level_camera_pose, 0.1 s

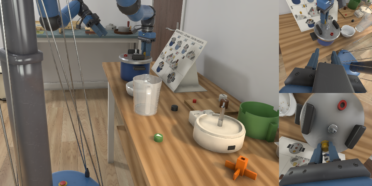R 53 339 1453, 0 100 0, -68 0 73, 24. L -202 251 1521, 69 67 -28, -38 1 -93, 42. Base. Camera 488, 2 37 93, 100 -5 0
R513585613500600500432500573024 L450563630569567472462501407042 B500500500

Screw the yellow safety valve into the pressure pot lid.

R513584613500600500472500596000 L449563630
